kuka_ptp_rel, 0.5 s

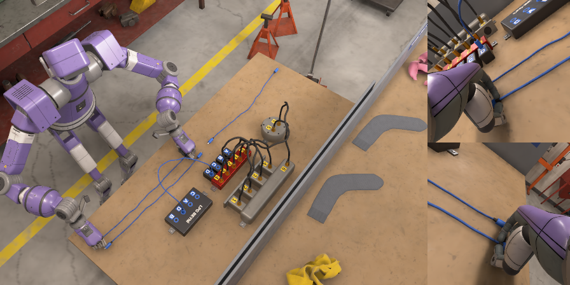R joints 34 57 -17 104 40 -60 30, 503 -361 -4, 0 1 -100, 100 -8 0, 0, tips 17 35 106, 19 56 108, 6 43 75, -10 40 66. L joints 58 44 -50 112 24 -75 54, 511 169 -3, 0 0 -100, -100 -2 0, 1, tips 17 -34 107, 18 -57 108, 6 -43 74, -10 -40 66. Torso joints 444. Base. Camera 1274 -490 1639, -36 41 -84, 77 64 -3

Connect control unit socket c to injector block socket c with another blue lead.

R: PTP_REL {A1 0.19, A2 0.27, A3 0.17, A4 0.44, A5 0.30, A6 -0.51, A7 0.12}
R: SET_thumb({thumb_x 2.5, thumb_y 19.1, thumb_z -12.1})
R: SET_index({index_x 3.6, index_y -18.4, index_z -13.1})
R: SET_middle({middle_x 0.1, middle_y -0.1, middle_z -2.8})
R: SET_ring({ring_x 0.0, ring_y 0.0, ring_z -2.4})
L: PTP_REL {A1 0.24, A2 0.16, A3 0.23, A4 0.54, A5 0.38, A6 -0.59, A7 -0.04}
L: GRIP(0.0)
L: SET_thumb({thumb_x 1.7, thumb_y -12.2, thumb_z -5.9})
L: SET_index({index_x 2.1, index_y 10.3, index_z -5.3})
L: SET_middle({middle_x 0.2, middle_y 0.1, middle_z -5.3})
L: SET_ring({ring_x 0.0, ring_y -0.1, ring_z -5.2})
